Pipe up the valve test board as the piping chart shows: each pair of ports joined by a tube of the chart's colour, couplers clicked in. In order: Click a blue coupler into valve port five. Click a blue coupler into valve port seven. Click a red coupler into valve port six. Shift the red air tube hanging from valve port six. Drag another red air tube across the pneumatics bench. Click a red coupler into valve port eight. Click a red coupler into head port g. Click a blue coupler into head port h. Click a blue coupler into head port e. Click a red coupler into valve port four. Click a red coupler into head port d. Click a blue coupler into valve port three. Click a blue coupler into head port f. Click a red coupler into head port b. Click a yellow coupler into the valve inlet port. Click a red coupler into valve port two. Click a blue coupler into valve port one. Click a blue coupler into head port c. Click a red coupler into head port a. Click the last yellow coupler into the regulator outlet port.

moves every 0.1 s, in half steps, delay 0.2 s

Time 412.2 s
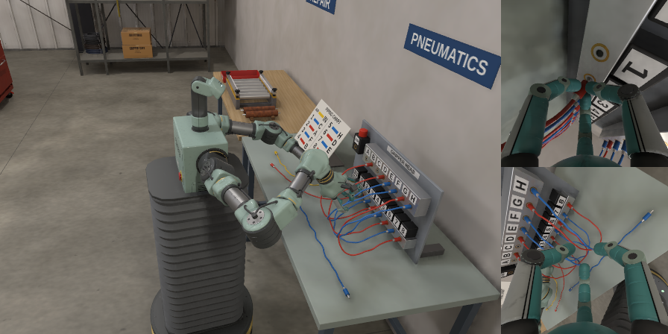C531 R584696519558579518425561477032t500476646i521512647m480512647e508674458 L632755618588541476545446571009t500509642i513493643m488495644e524704667

L517496505
L517496505t500497499i476507486
L521496506
L525498508
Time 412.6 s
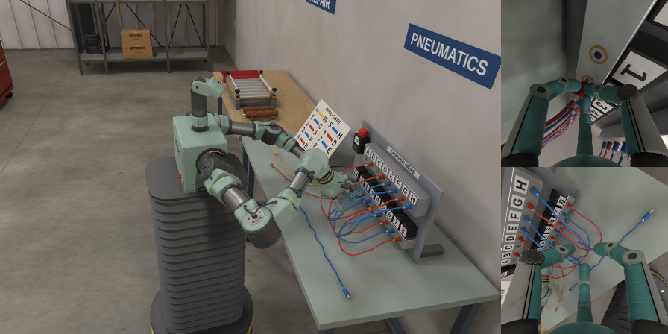C531 R584696520559579519425561477032t500476646i521512647m480512647e508674458 L633755619588541476545446571008t500508641i513493643m488494643e525703666

L525498508t500493496i480511488m519510488
hold
L510500501t500495497
L501502498
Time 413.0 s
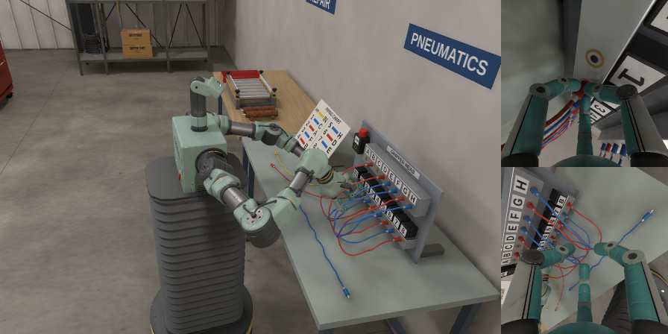C531 R584696519558579518425561477032t500476646i521512647m480512647e508674458 L635755620588541476545446571005t500505639i514495643m489496643e526703663

L495502496
L491500495
L487500494
L483500495
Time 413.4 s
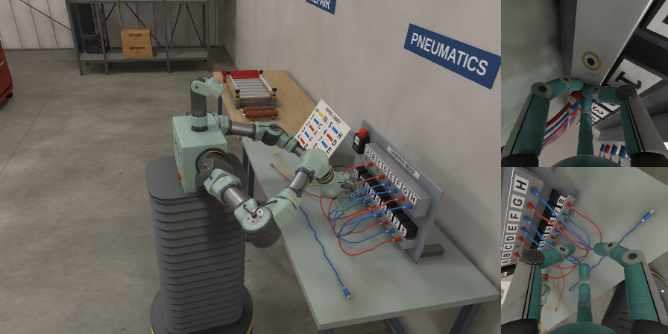C531 R584696520558579518425561477032t500476646i521512647m480512647e508674458 L635755620588541477544445571004t500504639i514497643m489497643e525703664

L483498495
hold
hold
hold
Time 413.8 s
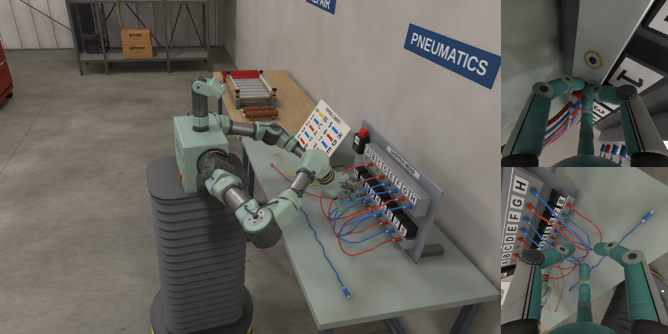C531 R585696519558579518424561477032t500476646i521512647m480512647e508674458 L635755619588541477544445571004t500506640i513499643m489499643e525703666

hold
L489498495
L491498495t500496498i483505489m517506489
L494496498t500503501i491501495m508501495
Lt500513506i503494502m496494502
Lt500517507i509491504m490490504
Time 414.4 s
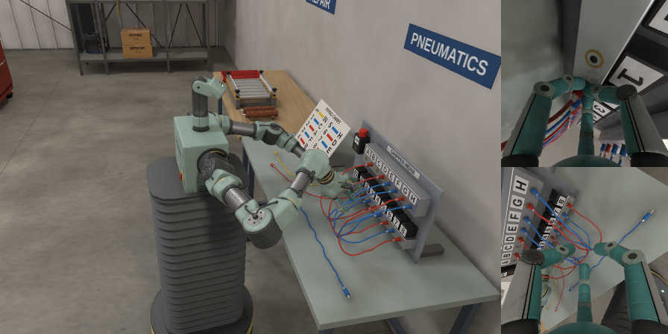C531 R584696519558579518424561477032t500476646i521512647m480512647e508674458 L634755619588541477544445571004t500506640i513501643m489500643e525703666

Li510490505m488489505
L495496503t500513504i508490503m492492503
L494496505t500513504i501493501m498496501
L488494507t500514504i498497500m500499500
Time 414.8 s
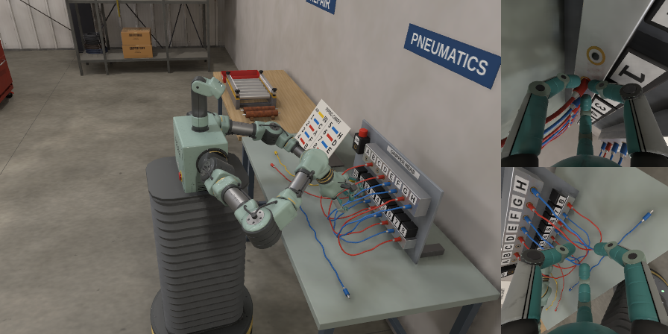C531 R584696519559579519425561477032t500476646i521512647m480512647e508674458 L633755619588541476545446571025t500516644i522492647m480490647e525703666

L479488515t500513504
L467478532t500513504
L451466550m501500500
L431454571t500507502e466456605
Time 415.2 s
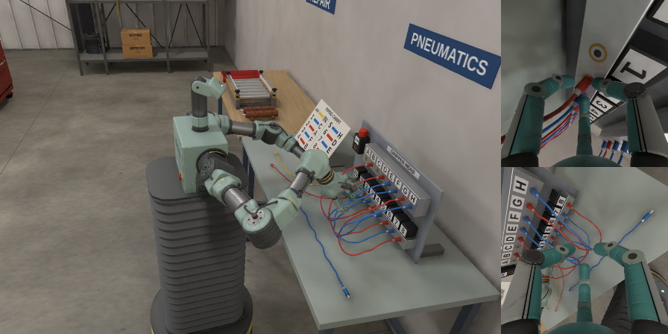C531 R584696519558579519424561477032t500476646i521512647m480512647e508674458 L631754619588541476545446571032t500524646i521488647m479488647e524703670

L416448579503496503500t500499500e461440609
L415450573509486511500t500493499
L424456559515476519500t500492498
L432466544519468527500
